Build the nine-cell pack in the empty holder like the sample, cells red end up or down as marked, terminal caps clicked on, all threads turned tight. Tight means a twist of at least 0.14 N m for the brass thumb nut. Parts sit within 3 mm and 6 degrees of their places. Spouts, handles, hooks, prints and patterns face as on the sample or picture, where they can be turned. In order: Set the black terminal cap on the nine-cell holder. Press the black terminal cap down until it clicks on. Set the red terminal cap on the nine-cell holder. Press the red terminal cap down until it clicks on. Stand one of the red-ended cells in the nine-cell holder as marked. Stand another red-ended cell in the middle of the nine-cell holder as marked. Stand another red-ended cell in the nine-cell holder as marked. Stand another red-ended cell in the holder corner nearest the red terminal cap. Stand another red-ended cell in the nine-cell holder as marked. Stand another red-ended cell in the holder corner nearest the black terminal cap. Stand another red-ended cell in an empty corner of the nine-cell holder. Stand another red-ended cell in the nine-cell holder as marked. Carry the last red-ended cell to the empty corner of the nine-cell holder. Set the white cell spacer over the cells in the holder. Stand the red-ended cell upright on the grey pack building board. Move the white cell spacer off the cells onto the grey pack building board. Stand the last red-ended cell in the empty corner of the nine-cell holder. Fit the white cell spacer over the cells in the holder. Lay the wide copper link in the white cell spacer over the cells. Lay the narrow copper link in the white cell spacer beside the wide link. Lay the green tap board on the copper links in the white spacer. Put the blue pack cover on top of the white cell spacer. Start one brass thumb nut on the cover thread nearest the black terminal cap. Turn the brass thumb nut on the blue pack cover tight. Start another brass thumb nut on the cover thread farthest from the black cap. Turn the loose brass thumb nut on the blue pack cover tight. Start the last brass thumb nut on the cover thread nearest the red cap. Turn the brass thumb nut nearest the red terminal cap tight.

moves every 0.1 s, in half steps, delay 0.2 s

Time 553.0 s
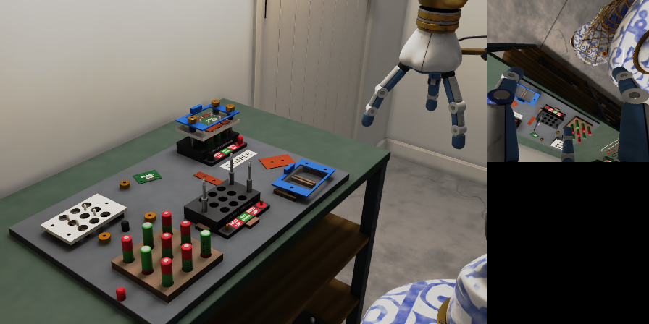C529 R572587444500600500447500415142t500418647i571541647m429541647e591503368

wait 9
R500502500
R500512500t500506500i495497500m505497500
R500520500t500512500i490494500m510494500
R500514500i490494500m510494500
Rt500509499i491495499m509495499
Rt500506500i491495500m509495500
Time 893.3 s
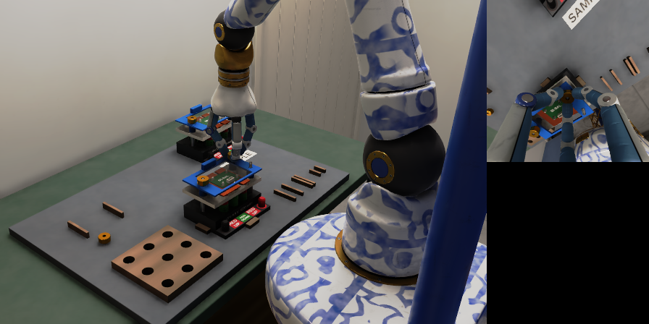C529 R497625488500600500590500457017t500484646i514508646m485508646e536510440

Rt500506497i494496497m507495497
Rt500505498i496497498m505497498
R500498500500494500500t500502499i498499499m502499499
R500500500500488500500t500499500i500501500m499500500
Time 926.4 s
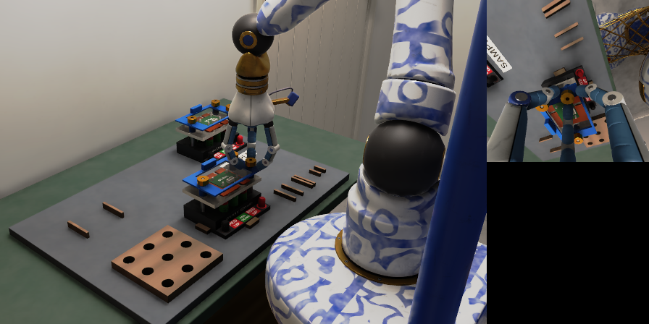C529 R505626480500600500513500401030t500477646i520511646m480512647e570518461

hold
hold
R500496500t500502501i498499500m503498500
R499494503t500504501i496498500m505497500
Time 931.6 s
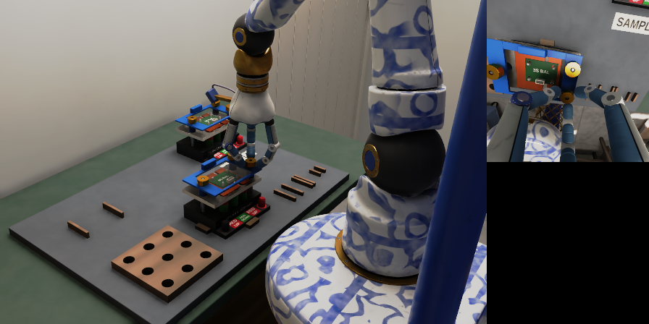C529 R505625481500600500576500565026t500479646i517511646m481511646e547507438

R502500499498390501500
R500500500500390500500e513502513
R500500500500392500500
R500500500500392500500
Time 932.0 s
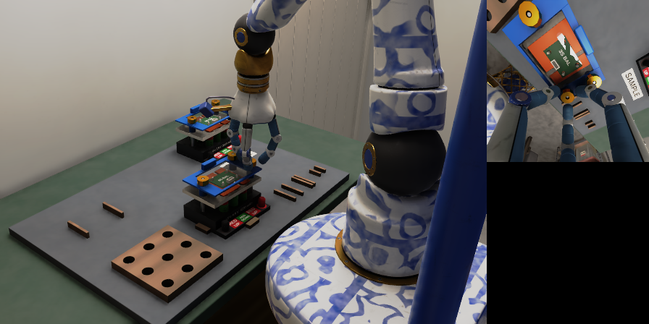C529 R506625481500600500513500599029t500477646i519511646m480512647e549507439

R500500500500392500500
R500500500500390500500
R500500500500390500500e518506517
R500500500499392498500i501500500
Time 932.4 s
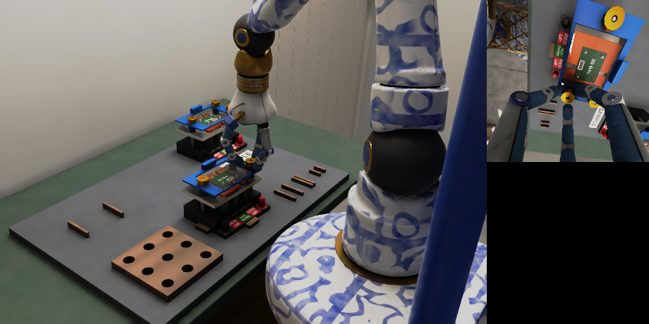C529 R505625481500600500436500577029t500477646i519511646m480512647e551508441

R500498500500392500500
R500498500500392500500
R502500499500390500500e525510524
R500500500500390500500
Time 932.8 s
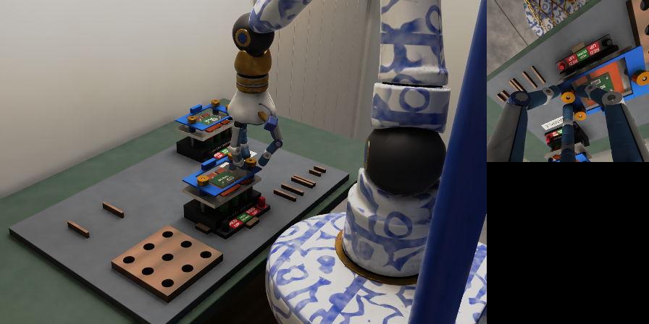C529 R505625481500600500400500495030t500477646i520511646m480512647e556509446

R500500500500392500500
R500500500500392500500
R500500500500392500500
R500500500500392500500e538526540
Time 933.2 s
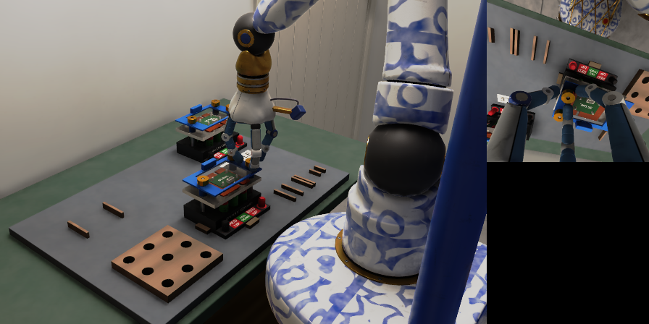C529 R505625480500600500429500430030t500477646i520511646m480512647e561511450

R500500500500392500500
R501500502500400500500
R500500500500438500500
R500500500500478500500
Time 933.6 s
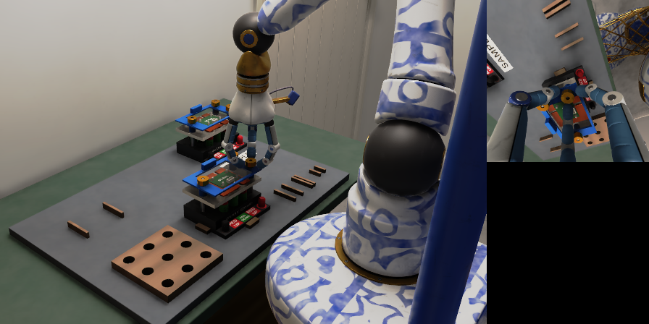C529 R505625480500600500503500400030t500477646i520511646m480512647e569516458

hold
hold
R500498500t500502500i498499500m503498500
Rt500504500i496498500m505497500
Ri496498500
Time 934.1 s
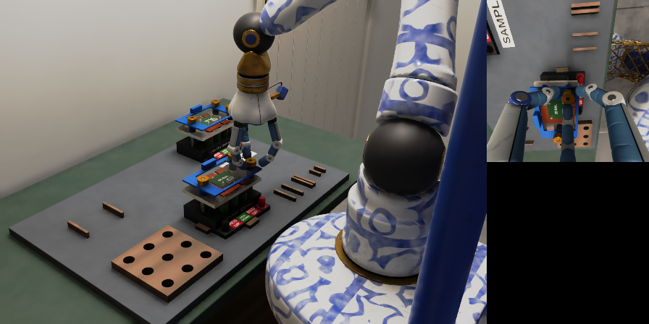C529 R505625480500600500531500405030t500477646i520511646m480512647e571519461

R500500500499506498500t500504500i496498500m505497500
R500500500499518498500t500504500i496498500
R500500500500536500500t500502500i497498499m504498498
R502500499500564500500t500504498i493496496m508495495
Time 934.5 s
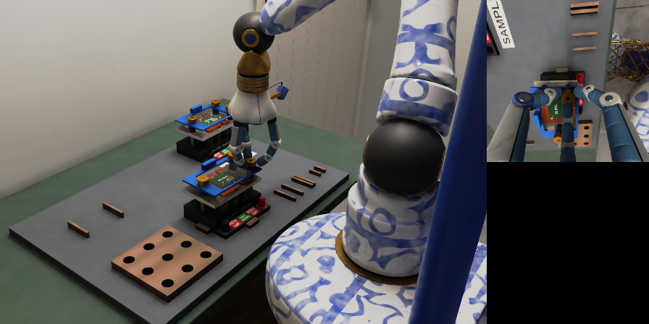C529 R505625480500600500527500404021t500482646i516509647m484509647e570518461

R502500499500588500500
R500500500502600499500t500505497i493497496m508494495
R500498500502602499500t500505497i492497496m509494495
R500498500500602500500t500506497i491496496m510494495
